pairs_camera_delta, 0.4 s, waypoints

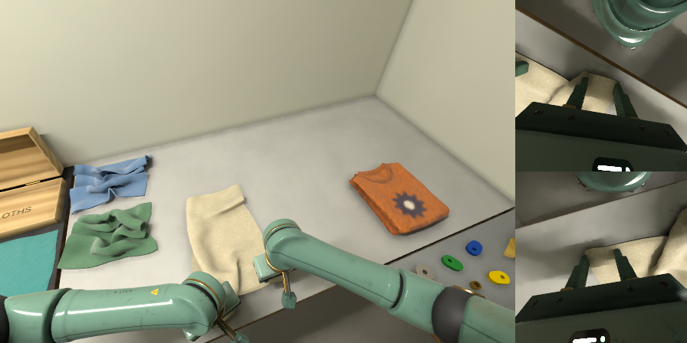R 47 261 626, -2 60 80, -94 26 -23, 46. L -89 329 563, 3 57 82, -80 50 -32, 46. Base. Head -6 49. Camera 1459, 0 -66 -75

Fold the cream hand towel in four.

R: position x=+0 y=+1 z=+1 rotation rx=-0.1 ry=+0.1 rz=-0.1 grip=+1 | L: position x=-20 y=+1 z=+0 rotation rx=-1.3 ry=+1.6 rz=+5.3 | base forward=+0 left=+0 turn_left=+0.0
